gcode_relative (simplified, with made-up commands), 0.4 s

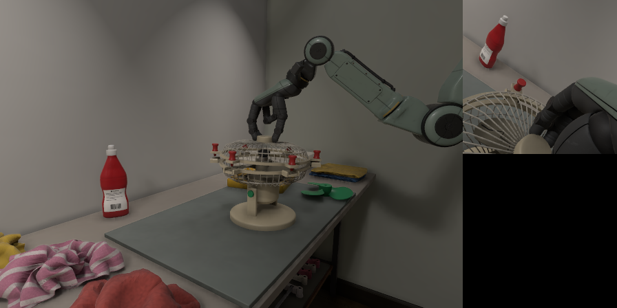R 683 14 261, 6 3 -100, 94 -34 4, 38, tips 20 27 148, 31 85 150, 7 84 149, -13 51 67. Base. Camera 542 812 347, 29 -94 -17, -96 -29 0

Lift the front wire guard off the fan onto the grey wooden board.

G91 G1 X1.0 Y1.2 Z15.8 A0.0 B0.0 C0.0 S23.2
